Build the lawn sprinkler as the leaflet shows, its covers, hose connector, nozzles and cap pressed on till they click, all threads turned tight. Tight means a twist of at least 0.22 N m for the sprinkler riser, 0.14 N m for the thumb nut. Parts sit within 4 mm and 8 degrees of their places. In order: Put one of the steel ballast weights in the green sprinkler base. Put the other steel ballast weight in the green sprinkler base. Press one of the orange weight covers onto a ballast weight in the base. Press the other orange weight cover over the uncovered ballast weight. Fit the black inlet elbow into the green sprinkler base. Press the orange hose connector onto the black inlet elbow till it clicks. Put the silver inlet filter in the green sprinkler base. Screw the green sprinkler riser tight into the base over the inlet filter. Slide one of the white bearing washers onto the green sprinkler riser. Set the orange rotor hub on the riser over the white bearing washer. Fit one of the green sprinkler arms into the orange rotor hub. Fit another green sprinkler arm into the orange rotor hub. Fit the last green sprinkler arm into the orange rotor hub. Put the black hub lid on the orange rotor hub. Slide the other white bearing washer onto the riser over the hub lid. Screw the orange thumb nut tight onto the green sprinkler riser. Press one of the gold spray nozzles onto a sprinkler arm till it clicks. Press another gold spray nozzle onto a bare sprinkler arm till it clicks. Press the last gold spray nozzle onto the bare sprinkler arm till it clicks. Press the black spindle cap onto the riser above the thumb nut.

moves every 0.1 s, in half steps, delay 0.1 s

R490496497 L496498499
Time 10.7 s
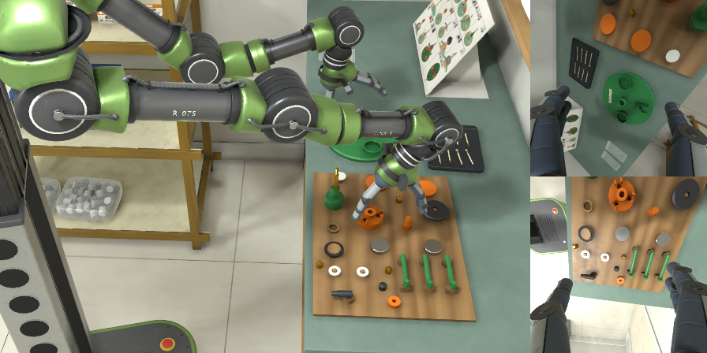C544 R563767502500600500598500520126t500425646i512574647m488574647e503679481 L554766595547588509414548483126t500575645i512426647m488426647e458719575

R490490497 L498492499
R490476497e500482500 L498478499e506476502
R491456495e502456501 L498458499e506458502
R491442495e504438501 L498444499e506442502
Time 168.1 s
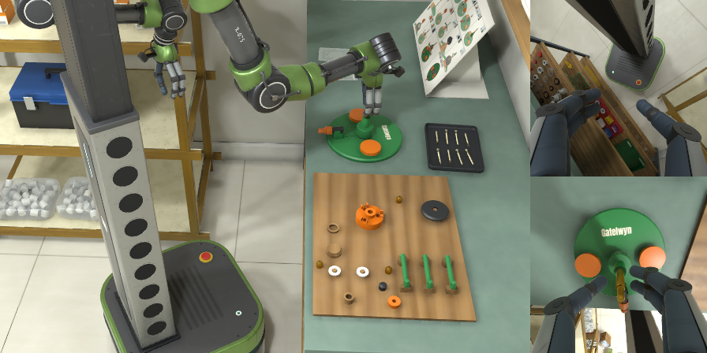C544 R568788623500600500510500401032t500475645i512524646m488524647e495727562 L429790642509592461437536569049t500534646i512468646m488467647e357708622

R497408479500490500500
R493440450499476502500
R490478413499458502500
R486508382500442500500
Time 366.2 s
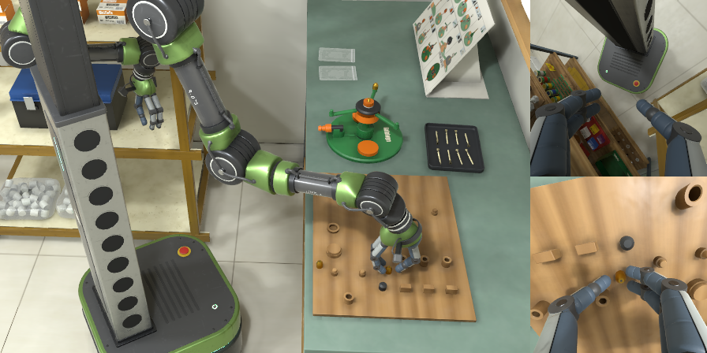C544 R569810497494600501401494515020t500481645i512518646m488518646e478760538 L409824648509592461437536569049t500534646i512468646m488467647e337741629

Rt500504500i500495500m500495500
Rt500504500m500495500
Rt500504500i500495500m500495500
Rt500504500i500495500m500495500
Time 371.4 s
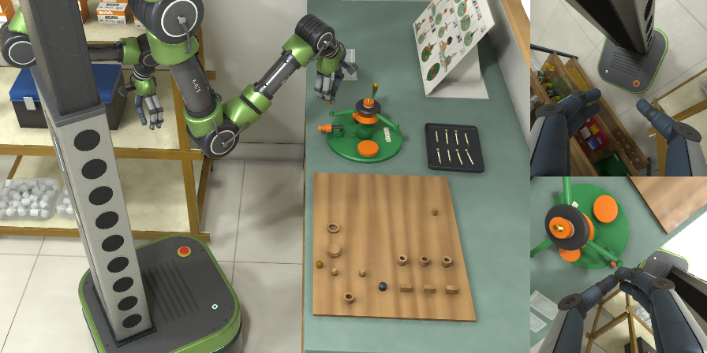C544 R541777618505600497437501422000t500490645i512506646m488508647e464764565 L409824649509592461437536569049t500534646i512468646m488467647e337741629

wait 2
R506510493496500501500
R509520490493500502500
R509520490
R506514493
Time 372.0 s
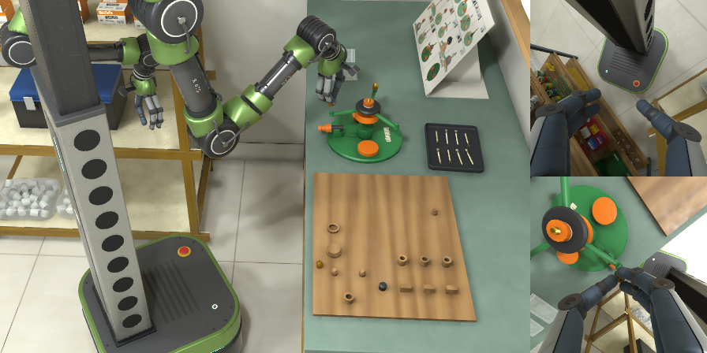C544 R542779618504600495437498422000t500490645i512506646m488508647e465764565 L409824649509592461437536569049t500534646i512468646m488467647e337741629

R503514497
R499520498
R494528498500500494500
R492530498502500486500
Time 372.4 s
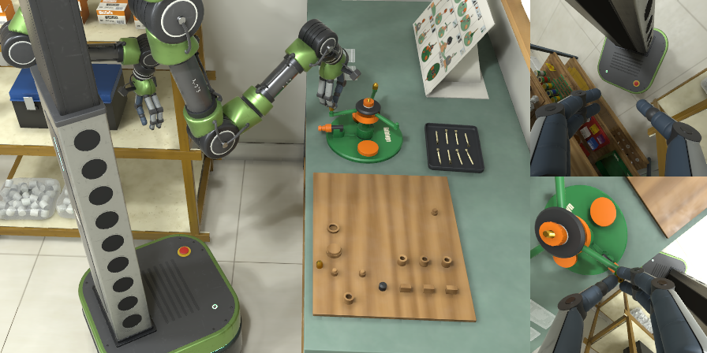C544 R542782617504600494437498422000t500490645i512506646m488508647e464764565 L409824649509592461437536569049t500534646i512468646m488467647e337741629

R490530497503500480500
R490528497506500477500
R492526498506500479500t500504498i500498499m500495498
R494524498505500483500t500505498
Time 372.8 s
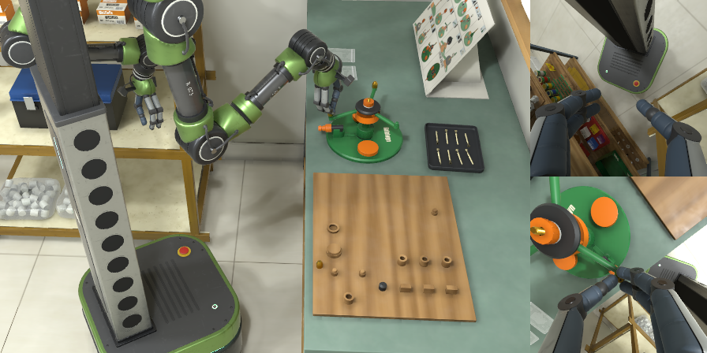C544 R541787617514599496437506422000t500490645i512506646m488508647e458765561 L408824649509592461437536569049t500534646i512468646m488467647e337741629

R496520499i500497499m500494498
hold
hold
Rt500503499
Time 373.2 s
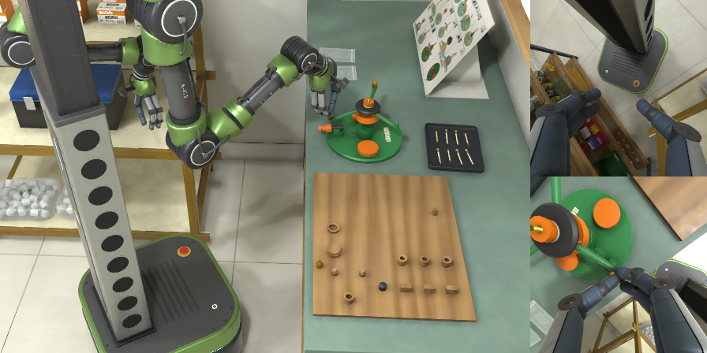C544 R540788617520598498438511422000t500492644i512506646m488508647e453766557 L408824649510592461438536569049t500534646i512468646m488467647e337741629

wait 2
R501514498498500499500
R501520498499500496500
R501526498
R501530498501500496500
